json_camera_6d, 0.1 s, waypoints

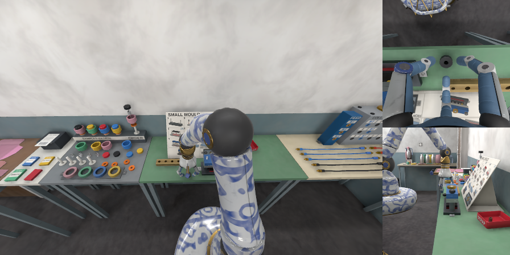R -17 251 725, 0 77 64, -87 -32 39, 49, tips 0 -33 147, 28 16 147, -28 16 147. Base. Camera 702, 0 -76 -65
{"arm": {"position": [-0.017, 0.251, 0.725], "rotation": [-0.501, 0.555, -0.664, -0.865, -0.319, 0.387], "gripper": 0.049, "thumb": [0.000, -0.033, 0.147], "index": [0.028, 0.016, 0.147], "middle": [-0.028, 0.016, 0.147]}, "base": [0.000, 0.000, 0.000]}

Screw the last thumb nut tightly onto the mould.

{"arm": {"position": [-0.017, 0.270, 0.740], "rotation": [-0.504, 0.553, -0.663, -0.864, -0.321, 0.389], "gripper": 0.032, "thumb": [0.000, -0.024, 0.147], "index": [0.020, 0.011, 0.147], "middle": [-0.020, 0.012, 0.147]}, "base": [0.000, 0.000, 0.000]}
